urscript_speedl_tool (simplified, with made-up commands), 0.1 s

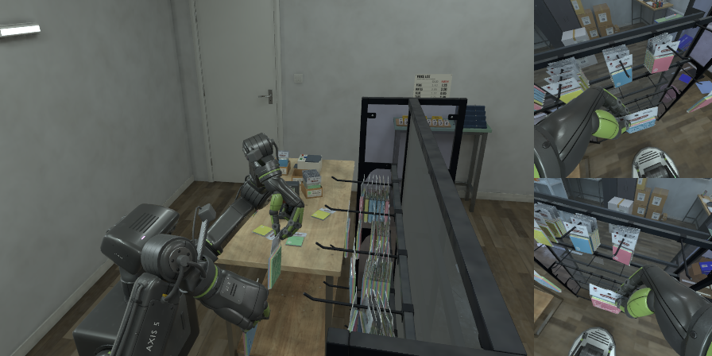R -55 524 589, 0 87 49, 96 14 -25, 0, tips 15 39 124, 23 50 126, 6 51 125, -10 43 56, -22 42 51. L 12 528 854, -24 88 -41, -96 -15 24, 0, tips 15 -40 124, 24 -51 125, 6 -53 125, -10 -43 56, -22 -42 51. Base. Camera 1091, -2 40 91, 100 4 0

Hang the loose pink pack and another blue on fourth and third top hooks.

right: speedl(in_tool([0.104, 0.166, -0.029, 0.00, 0.00, 0.00]), a=5)
right: rq_move(255)
right: set_thumb([0.000, 0.000, 0.000])
right: set_index([0.000, 0.000, 0.000])
right: set_middle([0.000, 0.000, 0.000])
right: set_ring([0.000, 0.000, 0.000])
right: set_little([0.000, 0.000, 0.000])
left: speedl(in_tool([0.080, -0.163, -0.051, 0.00, 0.00, 0.00]), a=5)
left: rq_move(255)
left: set_thumb([0.000, 0.000, 0.000])
left: set_index([0.000, 0.000, 0.000])
left: set_middle([0.000, 0.000, 0.000])
left: set_ring([0.000, 0.000, 0.000])
left: set_little([0.000, 0.000, 0.000])
set_base([0.000, 0.000, 0.00])
